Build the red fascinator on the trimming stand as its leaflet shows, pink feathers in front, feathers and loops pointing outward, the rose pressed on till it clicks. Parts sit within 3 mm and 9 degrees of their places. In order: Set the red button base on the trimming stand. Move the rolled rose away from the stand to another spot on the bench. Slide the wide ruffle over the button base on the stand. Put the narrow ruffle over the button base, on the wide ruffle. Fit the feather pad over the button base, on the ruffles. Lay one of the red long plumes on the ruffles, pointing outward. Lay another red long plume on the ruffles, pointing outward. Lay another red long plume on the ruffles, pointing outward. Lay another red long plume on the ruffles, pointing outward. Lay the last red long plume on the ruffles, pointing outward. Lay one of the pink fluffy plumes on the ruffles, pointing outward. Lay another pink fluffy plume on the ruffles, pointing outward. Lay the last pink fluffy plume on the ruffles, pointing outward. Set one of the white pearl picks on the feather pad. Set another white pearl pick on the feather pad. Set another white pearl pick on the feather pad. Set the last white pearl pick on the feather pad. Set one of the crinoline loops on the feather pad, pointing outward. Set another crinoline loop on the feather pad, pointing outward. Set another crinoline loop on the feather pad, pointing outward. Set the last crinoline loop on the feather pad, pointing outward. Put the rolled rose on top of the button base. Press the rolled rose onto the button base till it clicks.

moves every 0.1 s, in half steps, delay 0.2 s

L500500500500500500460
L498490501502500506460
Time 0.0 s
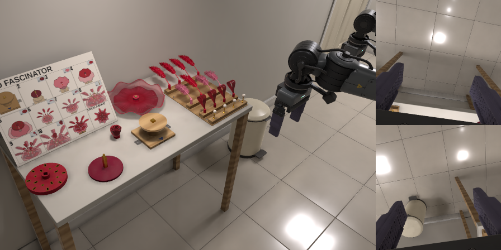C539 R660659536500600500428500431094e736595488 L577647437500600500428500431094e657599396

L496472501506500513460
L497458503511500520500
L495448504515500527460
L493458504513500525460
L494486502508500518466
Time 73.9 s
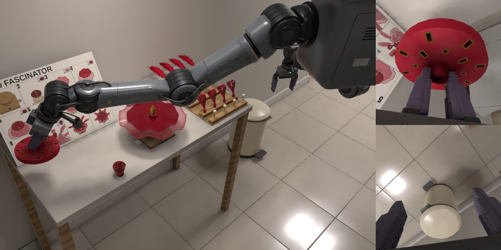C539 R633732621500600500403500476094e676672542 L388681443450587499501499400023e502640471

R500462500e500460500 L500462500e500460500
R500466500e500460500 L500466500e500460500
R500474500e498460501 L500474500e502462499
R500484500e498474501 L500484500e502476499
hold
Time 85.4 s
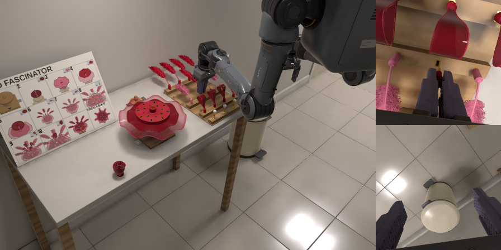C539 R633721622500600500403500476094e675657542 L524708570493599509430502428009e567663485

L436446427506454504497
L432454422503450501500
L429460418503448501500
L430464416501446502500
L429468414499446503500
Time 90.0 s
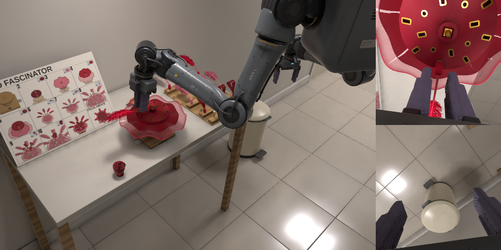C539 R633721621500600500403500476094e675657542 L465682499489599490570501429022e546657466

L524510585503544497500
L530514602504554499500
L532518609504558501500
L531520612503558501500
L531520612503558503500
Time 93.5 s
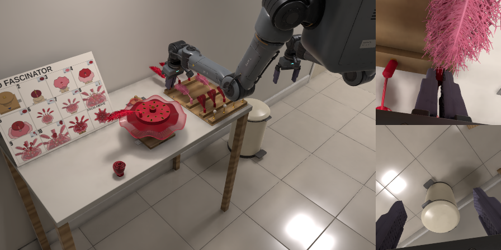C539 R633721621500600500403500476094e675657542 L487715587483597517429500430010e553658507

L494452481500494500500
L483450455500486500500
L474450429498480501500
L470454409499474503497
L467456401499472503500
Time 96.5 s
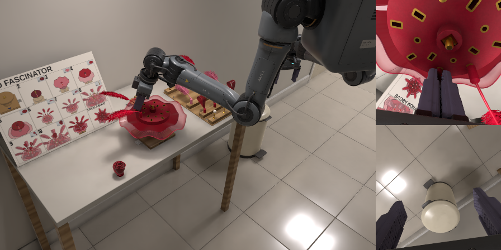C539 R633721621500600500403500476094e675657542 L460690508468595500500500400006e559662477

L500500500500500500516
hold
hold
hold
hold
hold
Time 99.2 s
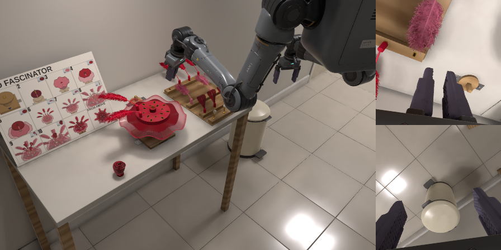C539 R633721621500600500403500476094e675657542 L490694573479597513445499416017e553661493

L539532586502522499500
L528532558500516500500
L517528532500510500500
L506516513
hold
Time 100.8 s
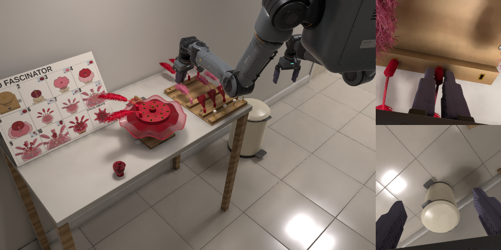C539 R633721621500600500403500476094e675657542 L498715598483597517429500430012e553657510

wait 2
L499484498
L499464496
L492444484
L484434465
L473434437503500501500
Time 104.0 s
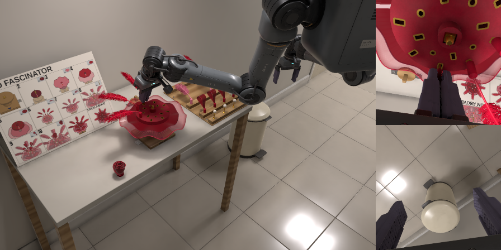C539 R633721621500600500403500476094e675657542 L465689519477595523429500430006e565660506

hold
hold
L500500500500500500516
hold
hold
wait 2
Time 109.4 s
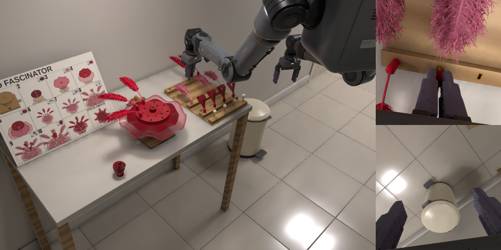C539 R633721622500600500403500476094e675657542 L510712609494600506429500429009e552651524

L466434423516520509500
L460448404509524508497
L455460397502526506500
L453468391497528505500
L455476389496528506500
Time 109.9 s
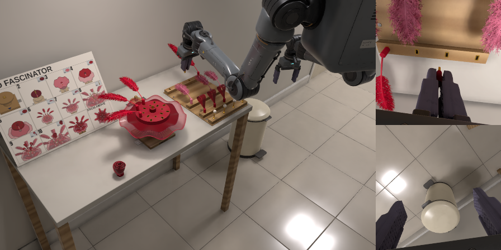C539 R633721621500600500403500476094e675657542 L503694594488597522419503441009e558659507

L455480389495528504500
L455480389494528502500
L455478389494528502500
L454480387495530504500
L455482389494530502508
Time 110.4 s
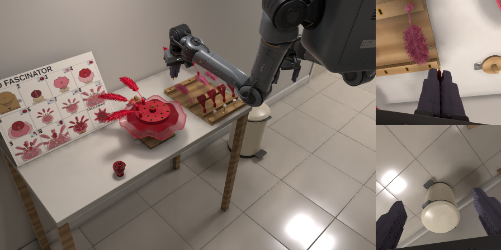C539 R633721621500600500403500476094e675657542 L491687564490597522407499464006e569661505

L456486388494528500500
L456490394494526500500
L462496405495524497500
L475506432494518494500
L487514462496510493500
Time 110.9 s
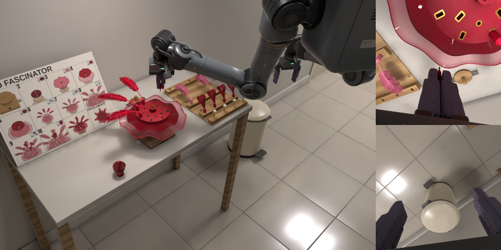C539 R633721621500600500403500476094e675657542 L479682533494598520401496490006e566658512

L494512483496504495500
hold
hold
L500500500
L500502500
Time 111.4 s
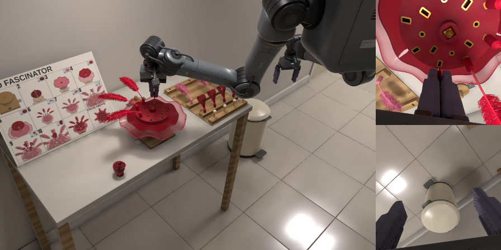C539 R633721621500600500403500476094e675657542 L476684523501599517400501499006e560658512

L500514500498500501500
L500526500496500499500
L500530500
L501526502498500501500
L501516502
hold
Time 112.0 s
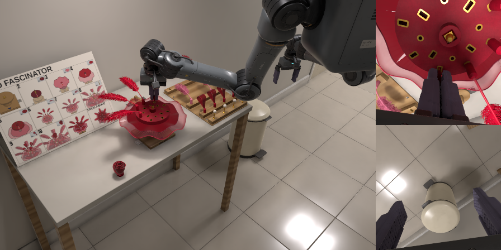C539 R633721621500600500403500476094e675657542 L476689523501599515400501499006e561659510

hold
hold
hold
L500500500500500500516
hold
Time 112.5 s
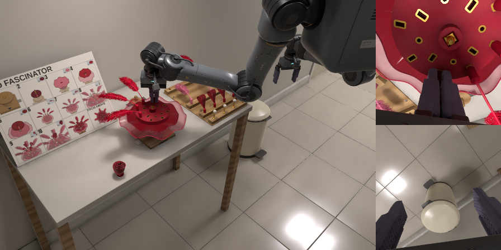C539 R633721621500600500403500476094e675657542 L476691523500599514400501499006e562659509

hold
hold
hold
hold
hold
hold
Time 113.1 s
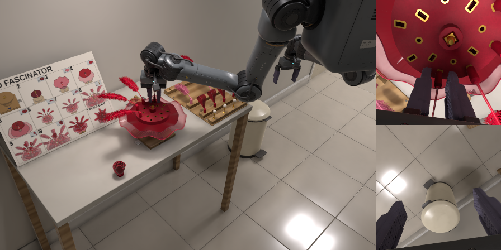C539 R633721621500600500403500476094e675657542 L476691523500599514400501499022e562659509

L500480500
L498462501501500502500e494492521
L497450503505500509500e504492524
L499446509509500520500e521496520
L507448527515494531500
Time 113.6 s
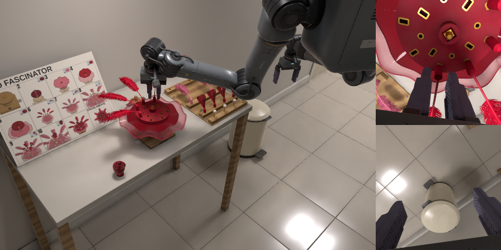C539 R633721621500600500403500476094e675657542 L475685523499599515400499499022e561658511

L516452554520488535495
L532466582520484527500
L542484602518480515500
L549502610516478503500
L554516611515478493500
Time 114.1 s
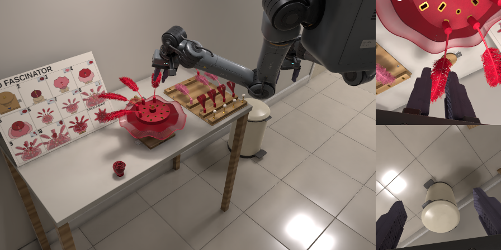C539 R633721622500600500403500476094e675657542 L480673538472592528404474487022e575658513

L554524611515478487500
L556528610512478485500
L556530610509478484500
L556530610509478484500
L556528610511478484500
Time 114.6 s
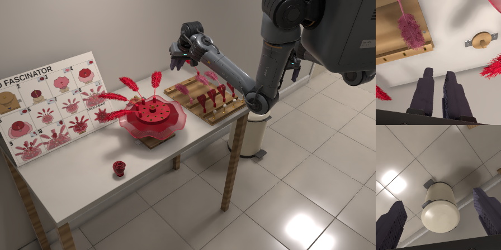C539 R633721621500600500403500476094e675657542 L495678568472590532408484464017e573662495

L556528610509478482500
L555532608507478483500
L552534607503478482500
L553540602498478482500
L551548597491478480500
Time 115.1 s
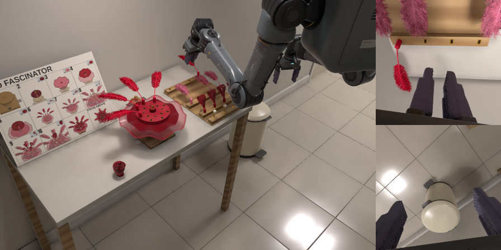C539 R633721621500600500403500476094e675657542 L510686598479592534417501445017e560661499

L543560578479482480500
L536564558468486481500
L522552528470492485500
L508536506475496489500
L503520495485500494500
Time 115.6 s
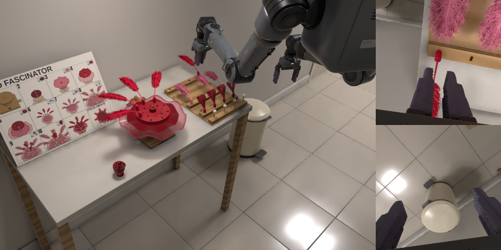C539 R633721622500600500403500476094e675657542 L522701620491599514428504430017e555652524

hold
hold
hold
L498514501
L496528501
L498536501
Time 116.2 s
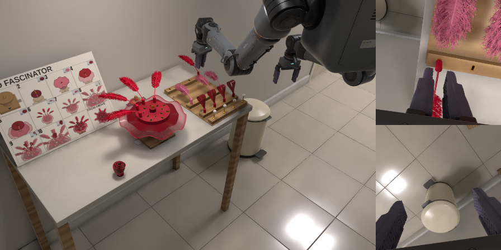C539 R633721621500600500403500476094e675657542 L523705620495600505429500430017e554648531

L499538503501498502497
L499536503
L497530503
L498516501
hold
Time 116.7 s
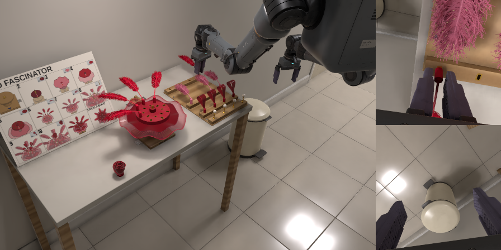C539 R633721621500600500403500476094e675657542 L522714620494600505429500429017e553647532

L500500500500500500497
hold
L500500500500500500497
hold
hold
L500492500
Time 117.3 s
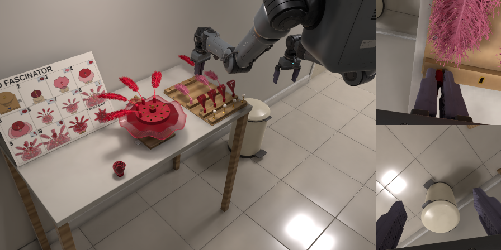C539 R633721621500600500403500476094e675657542 L522716620494600505429500429010e553646533

L500484500
L500478500
L500482500
L500488500
hold
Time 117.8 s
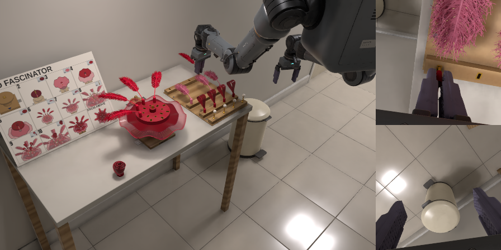C539 R633721621500600500403500476094e675657542 L522713620494600505429500429009e553647532

L500500500500500500497
hold
hold
hold
hold
hold
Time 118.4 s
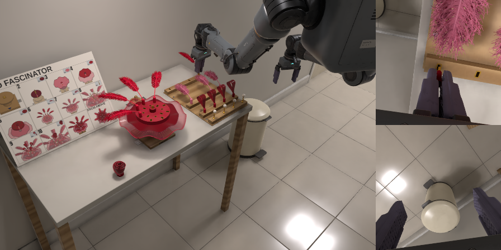C539 R633721621500600500403500476094e675657542 L522712620494600505429500429007e553647532

hold
R500496500 L500496500
R500488500e500488500 L500486500e499488498
R500474500e500472500 L500474500500500500508e499474498
R501462502e500462500 L500462500e499462498
R500452500e502460499 L500454500e501460497
R500450500e502460499 L500450500e502460499
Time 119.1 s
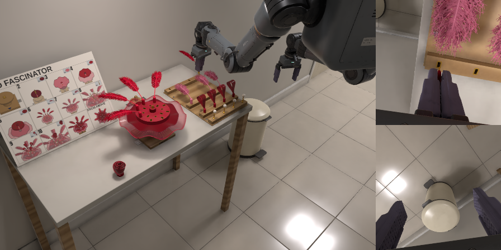C539 R633717621500600500403500476094e675654542 L522708620494600505429500429006e553644532

R500456500e500460500 L500456500e500462500
R500460500e500460500 L500460500e499462498
R498462501e500460500 L500462500e500460500
R500462500e500460500 L500462500e500460500
R500460500e500460500 L501460502e500460500
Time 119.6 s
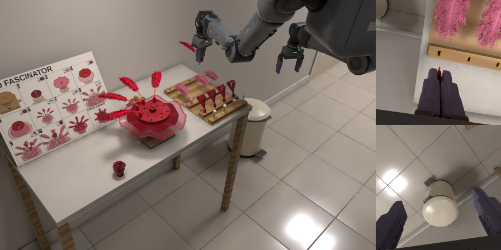C539 R633705621500600500403500476094e676643542 L522696620494600505429500429006e553633531

R500462500e500460500 L498462501e500460500
R500462500e500460500 L500462500e502460499
R500462500e500460500 L500462500e501460497
R500462500e500460500 L500460500e499460498
R500464500e500460500 L500464500e499460498
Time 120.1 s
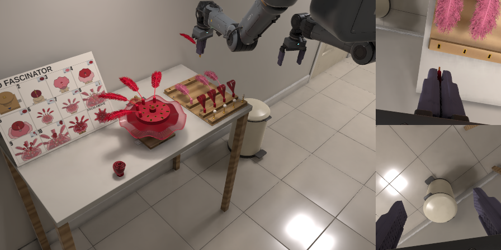C539 R633694621500600500403500476094e676632542 L522685620494600505429500429006e553622532

R500470500e498460501 L500472500e500460500
R500484500e498472501 L500484500e500472500
hold
hold
hold
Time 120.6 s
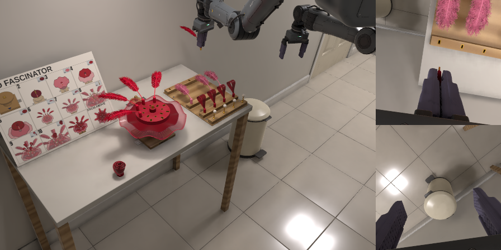C539 R633686622500600500403500476094e675622542 L522677620494600505429500429006e553612532

hold
hold
L496492487500506500500
L490486470500514500500
L479490442499526498500
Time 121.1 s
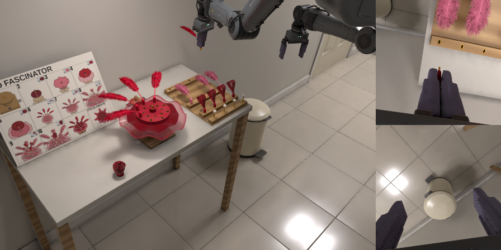C539 R633686621500600500403500476094e675622542 L522676620494600505429500430006e553612532

L470494417501536497500
L462500399501544497500
L461504391499548498500
L461504389499550498500
L458506387501550497500
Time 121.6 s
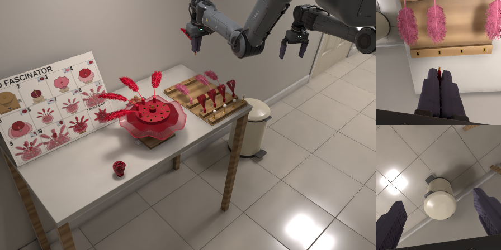C539 R633686621500600500403500476094e675622542 L514674599498600508410501456006e556621517

L458508387501550497500
L459508389502550499500
L459508389502550499500
L461508389504550499500
L461508389504550499500
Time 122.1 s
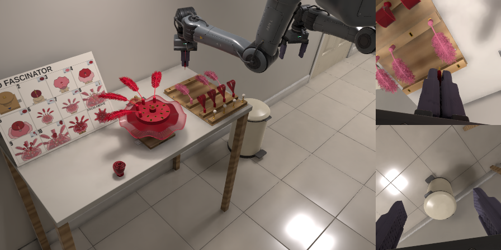C539 R633686621500600500403500476094e675622542 L503676568503599510400503503006e566626504

L459508389504550501500
L457508390504550501500
L459512389504550501500
L462516399506546500500
L467518412504538501500
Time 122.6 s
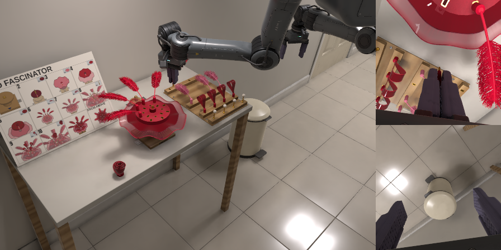C539 R633686621500600500403500476094e675622542 L492679537509599511413502549006e570625508

L476522441502526499500
L486522465502516499500
L495514485
L499504496500502500500
hold
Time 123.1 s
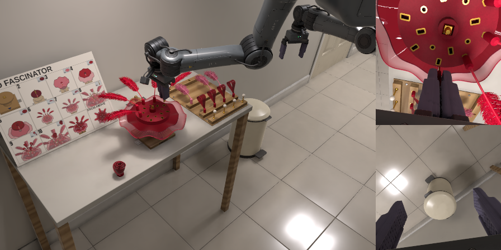C539 R633686621500600500403500476094e675622542 L486684519512598512429500570006e562625508

hold
L501514502499500503500
L501526502497500505500
L502530499497500503500
L500524500
